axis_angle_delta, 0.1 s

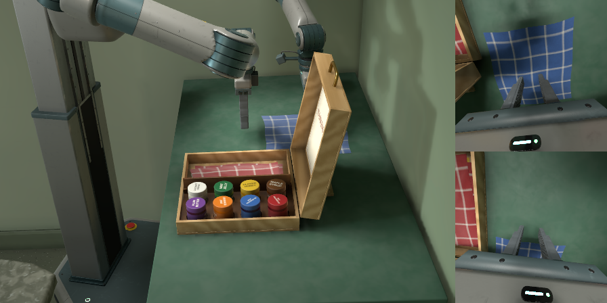R 432 60 859, -1 -1 -100, -22 97 -1, 40. L 623 104 859, 0 -1 -100, -23 97 0, 40. Base. Camera 811 -1515 1751, -23 82 -52, 97 24 -5

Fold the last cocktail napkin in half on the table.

right position: 3.2 1.4 -0.9; rotation: 0.77 -0.63 0.06 0.4
left position: 3.2 1.4 -0.9; rotation: 0.51 -0.86 -0.01 0.3
base: 0.0 0.0 0.0
